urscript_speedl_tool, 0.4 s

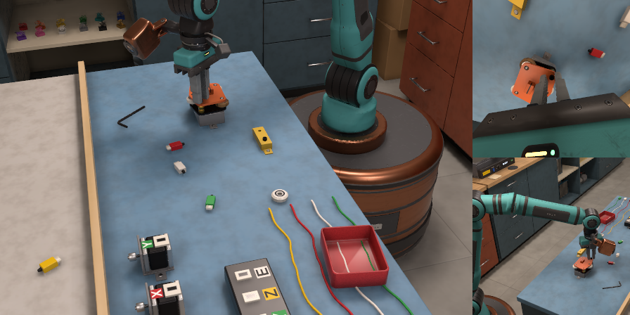R -95 623 1151, 0 100 -1, -56 0 -83, 16. Camera 698, -1 57 82, 100 2 0

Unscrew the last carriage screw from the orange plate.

speedl(in_tool([0.002, 0.001, 0.000, -0.02, 0.01, 2.00]), a=5)
rq_move(218)
